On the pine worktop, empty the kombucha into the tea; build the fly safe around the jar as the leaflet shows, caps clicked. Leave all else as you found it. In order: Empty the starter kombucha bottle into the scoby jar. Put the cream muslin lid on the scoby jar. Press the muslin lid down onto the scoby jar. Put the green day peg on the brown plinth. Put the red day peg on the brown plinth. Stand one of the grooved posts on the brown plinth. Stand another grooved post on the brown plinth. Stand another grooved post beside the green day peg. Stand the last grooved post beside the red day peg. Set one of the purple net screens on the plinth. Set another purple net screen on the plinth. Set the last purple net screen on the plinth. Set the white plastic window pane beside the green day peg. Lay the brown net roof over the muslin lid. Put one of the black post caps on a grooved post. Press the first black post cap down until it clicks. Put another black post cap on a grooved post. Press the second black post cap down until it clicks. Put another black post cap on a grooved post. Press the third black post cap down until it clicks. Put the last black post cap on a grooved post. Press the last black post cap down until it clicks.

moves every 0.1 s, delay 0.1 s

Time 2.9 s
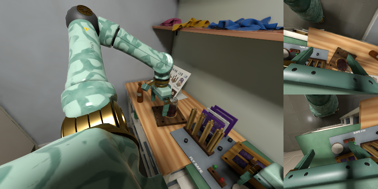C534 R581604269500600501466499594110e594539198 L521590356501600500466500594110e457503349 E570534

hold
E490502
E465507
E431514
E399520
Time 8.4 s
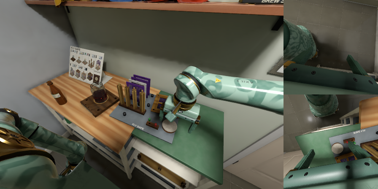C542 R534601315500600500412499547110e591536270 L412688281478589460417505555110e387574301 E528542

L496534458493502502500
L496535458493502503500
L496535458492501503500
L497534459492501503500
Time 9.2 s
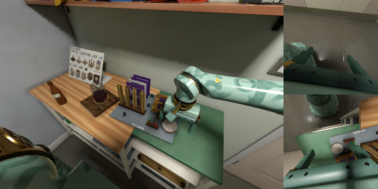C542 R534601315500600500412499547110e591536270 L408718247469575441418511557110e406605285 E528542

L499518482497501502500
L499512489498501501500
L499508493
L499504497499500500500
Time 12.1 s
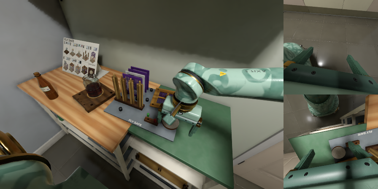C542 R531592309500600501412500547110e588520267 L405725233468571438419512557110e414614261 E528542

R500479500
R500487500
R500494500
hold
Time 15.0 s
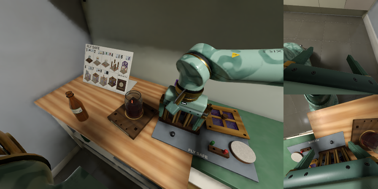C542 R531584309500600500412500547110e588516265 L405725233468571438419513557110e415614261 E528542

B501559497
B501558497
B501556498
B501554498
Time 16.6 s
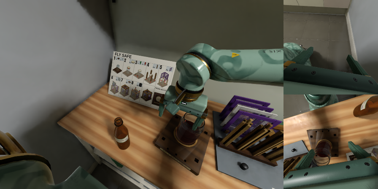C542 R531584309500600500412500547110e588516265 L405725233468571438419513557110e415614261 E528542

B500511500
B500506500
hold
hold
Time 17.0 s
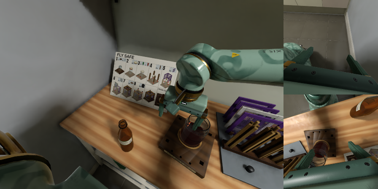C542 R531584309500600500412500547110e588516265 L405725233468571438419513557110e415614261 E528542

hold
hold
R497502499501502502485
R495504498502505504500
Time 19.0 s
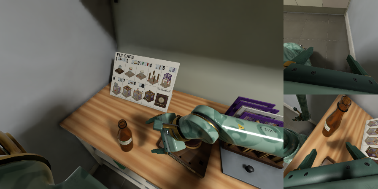C542 R506603304442577528487458590095e603558257 L405725233468571438419512557110e414614261 E528542

R486508497497511515500
R487507497496510516500
R488507498496509516500
R488506499496509516500
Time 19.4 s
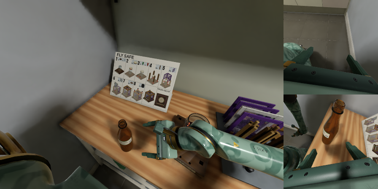C542 R501607303431564533510463592095e603573251 L405725233468571438419512557110e414614261 E528542

R488505499495509516500
R489504499494508516500
R491503499494508516500
R491502500494507517500
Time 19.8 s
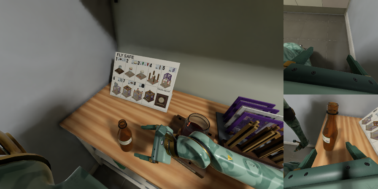C542 R496609303422549538529475592095e601585244 L405725233468571438419512557110e414614261 E528542

R491502501494507517500
R491502501494506516500
R490501501494505516500
R490501502495504514500
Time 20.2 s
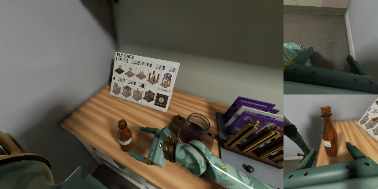C542 R492610304415533541541492591095e597595237 L405725233468571438419512557110e414614261 E528542

R491501503496503510500
R493501503498501505500
R496501501499500502500
hold
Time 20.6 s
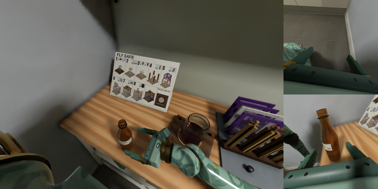C542 R490610305413526542544500590095e594597236 L405725233468571438419512557110e414614261 E528542

hold
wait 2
R496501501
R491502504
R482504508501500501500
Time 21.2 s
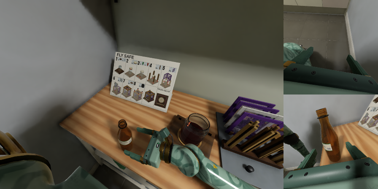C542 R489611305413526542544500590095e592598237 L405725233468571438419512557110e414614261 E528542

R476506511
R473507511
R474507511
R481506509
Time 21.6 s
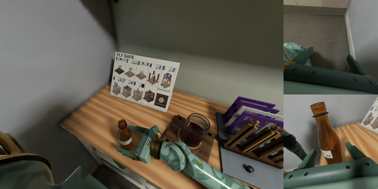C542 R479613310413525542543500590095e582601242 L405725233468571438419512557110e414614261 E528542

R488504506
R494502502
hold
hold
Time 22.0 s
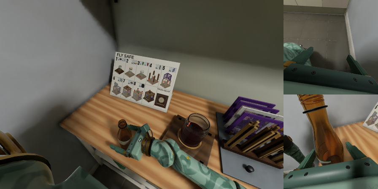C542 R474615312413525542544500590095e579602244 L405725233468571438419512557110e414614261 E528542

hold
R500499500500500500460
R500499500500500500460e503496504
R500499500500500500460e503496504
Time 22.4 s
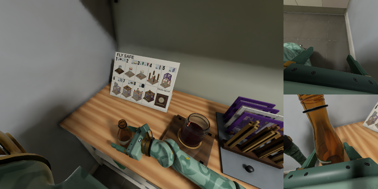C542 R474615312413525542544499590058e579601245 L405725233468571438419512557110e414614261 E528542

R501500500500499500460e501498501
R501500499500500500490
R500500499500500499490
R500500499500500499490
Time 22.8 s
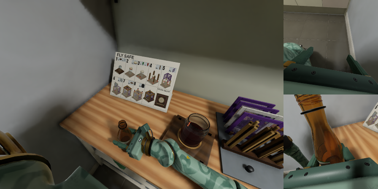C542 R474615312413525542543500590058e579601244 L405725233468571438419512557110e415614261 E528542

R500500500
hold
hold
hold
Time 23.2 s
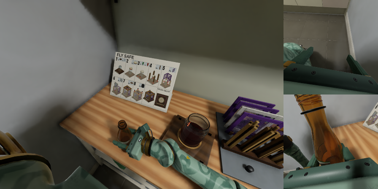C542 R474615312413525542543500590058e579601244 L405725233468571438419512557110e415614261 E528542

R500495500
R501489500500500500500
R504481499499500501500
R509477496497501503500
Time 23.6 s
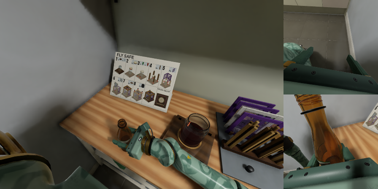C542 R474612312413526542543500590058e579601244 L405725233468571438419512557110e415614261 E528542

R519478492494503506500
R530482487490504508500e525501480
R539490485488505510500e531500473
R544498484486506511500e533498467
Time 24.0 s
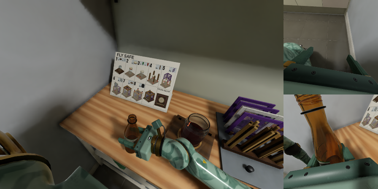C542 R486604307413522544548517586058e589601236 L405725233468571438419512557110e414614261 E528542

R546505484485506511500
R547509484485506510500
R549511485485506510500
R548510486484505510500
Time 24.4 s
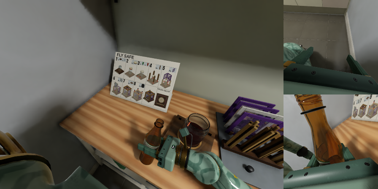C542 R506607300414518547550542576058e602599220 L405725233468571438419512557110e415614261 E528542

R545504487484505509500
R542498487485505509500
R535492488486504508500
R527488490488503506500
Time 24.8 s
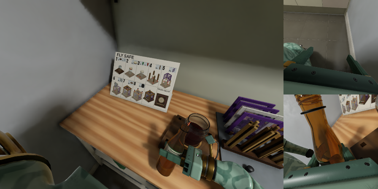C542 R524607295415518549548563561058e609594207 L405725233468571438419512557110e414614261 E528542

R517485493492502504500
R510485495495502503500
R504487497494501505500
R501490499492500507500
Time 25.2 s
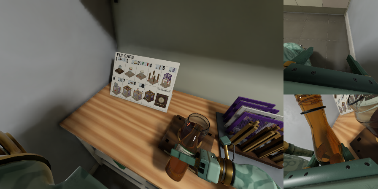C542 R529601292415518549545572552058e613590203 L405725233468571438419512557110e415614261 E528542

R499491500489500509500
R499490500488500510500
R500492499491500508500
R500495500494500505500
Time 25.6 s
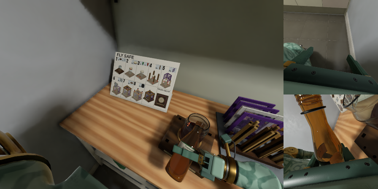C542 R529598292413514547535584542058e613590204 L405725233468571438419512557110e415614261 E528542

R500497500
hold
hold
R501497501497500502500
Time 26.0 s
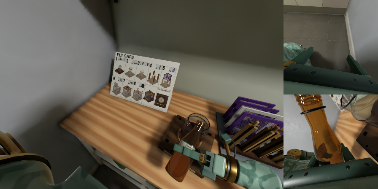C542 R529597292412513546533586539058e613590204 L405725233468571438419512557110e414614261 E528542

R501493502494500505500
R502490504491499507500
R502488505489499509500
R502489503489499509500
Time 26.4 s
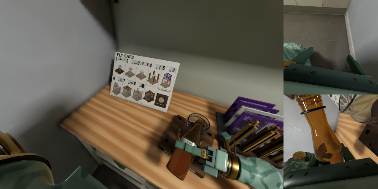C542 R529595294411510544526592530058e613590205 L405725233468571438419512557110e415614261 E528542

R501491501490500508500
R500492500492500506500
R500493500494500505500
R500494500495500505500
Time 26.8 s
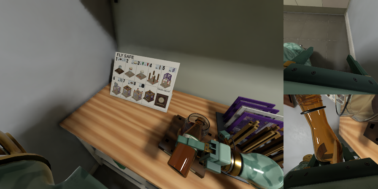C542 R530591294410506543514598517058e613590207 L405725233468571438419512557110e414614261 E528542

R500494500495500505500
R500494500495500504500
R500494500495500504500
R501494500495500504500
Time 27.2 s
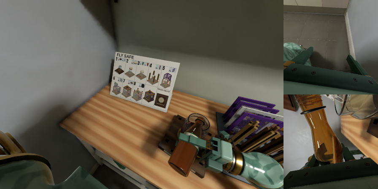C542 R530588294409503542507599509058e613590207 L405725233468571438419512557110e414614261 E528542

R501494500495500504500
R501494500495500504500
R500494501495500504500
R500493501495500504500
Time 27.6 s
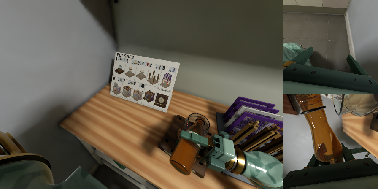C542 R530586294409500542501600502058e613589207 L405725233468571438419512557110e414614261 E528542

R501493501495500504500
R501493501495500504500
R501493501495501504500
R501493501495501504500
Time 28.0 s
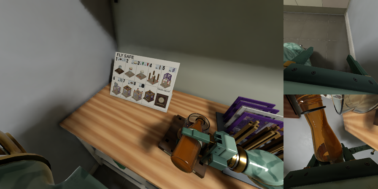C542 R530584295409498542495600495058e614589207 L405725233468571438419512557110e414614261 E528542

R501494501495500504500
R501494501495500504500
R501493502495500504500
R502493502495500504500
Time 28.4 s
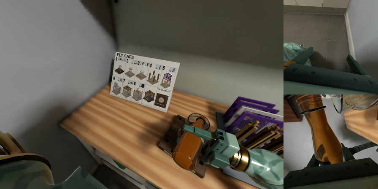C542 R531581296410496543489599487058e614589208 L405725233468571438419512557110e414614261 E528542

R502493501496500504500
R502493501496500504500
R501493502495500504500
R501494503495500504500
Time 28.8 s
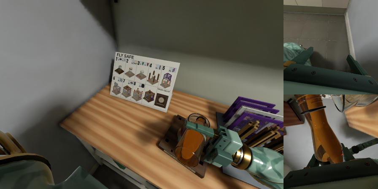C542 R532578297410493543483597481058e614588208 L405725233468571438419512557110e414614261 E528542

R502493503495500505500
R503492503494500505500
R503492503493500505500
R504491504492500506500
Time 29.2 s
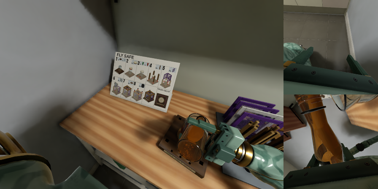C542 R533576298411490544476593472058e614588209 L405725233468571438419512557110e414614261 E528542

R504490505491500508500
R505489506491500508500
R505489506491500507500
R504491505493500506500
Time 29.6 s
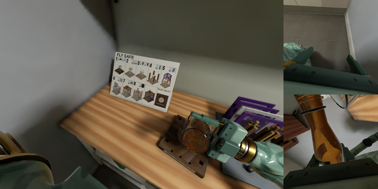C542 R535571300412486545466585460058e615587210 L405725233468571438419512557110e415614261 E528542

R503494503495501504500
hold
R500499500499500501500
hold
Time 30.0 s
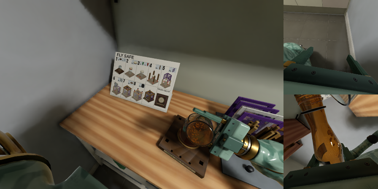C542 R536570301413485546462582456058e615587211 L405725233468571438419512557110e415614261 E528542

hold
hold
hold
hold
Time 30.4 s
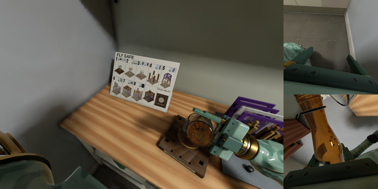C542 R536570301413484546462582456058e615587211 L405725233468571438419512557110e414614261 E528542

hold
hold
hold
hold
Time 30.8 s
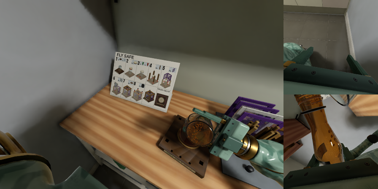C542 R536570301413484546462582456058e615587211 L405725233468571438419512557110e414614261 E528542

hold
hold
hold
hold
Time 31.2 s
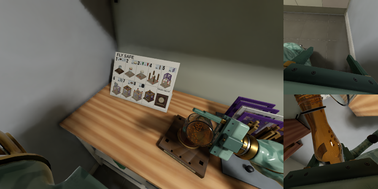C542 R536570301413484546462582456058e615587211 L405725233468571438419512557110e414614261 E528542

hold
hold
hold
hold
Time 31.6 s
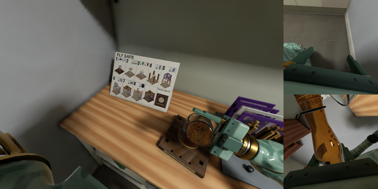C542 R536570301413484546462582456058e615587211 L405725233468571438419512557110e414614261 E528542

R499501498503500498500
R497504496506500495500
R494509493509500492500
R492513491512499490500
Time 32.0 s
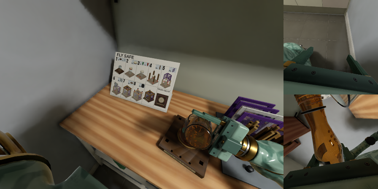C542 R535572300412487545468587463058e615587210 L405725233468571438419512557110e414614261 E528542

R492515491514499488500
R493515491515500488500
R494516492515500488500
R495517493515500488500
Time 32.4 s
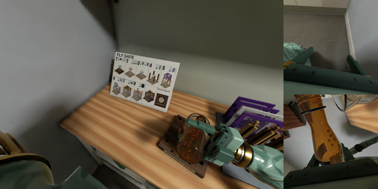C542 R532579296410493543484597483058e614589208 L405725233468571438419512557110e415614261 E528542

R495518494514500488500
R496517495514500488500
R497516496514500487500
R498516497515500487500
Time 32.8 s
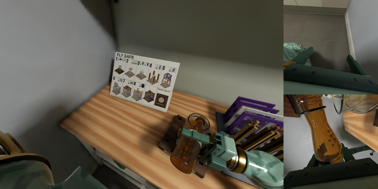C542 R530587294409501542502600504058e613590207 L405725233468571438419512557110e415614261 E528542

R499515498515500488500
R499514499514500488500
R499513499514500488500
R499512498514500487500
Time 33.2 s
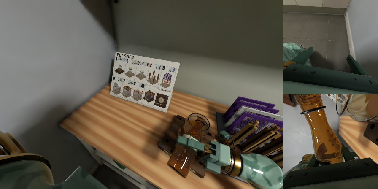C542 R529593294410508543520595525058e613590206 L405725233468571438419512557110e414614261 E528542

R499512497514500487500
R498511498515499488500
R498510499515499488500
R499509499514500488500
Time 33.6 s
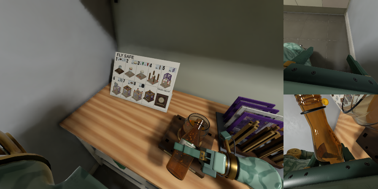C542 R529598293412515545537582544058e613590205 L405725233468571438419512557110e414614261 E528542

R501507499511500490500
R500507500508500493500
R496511501506500496500
R491515502505499497500
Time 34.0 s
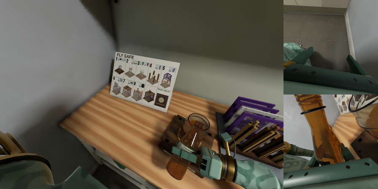C542 R528602293414519548546570555058e613590205 L405725233468571438419512557110e414614261 E528542

R483515505507498496500
R475512507510497495500
R465506510513496493500
R458499513515496492500
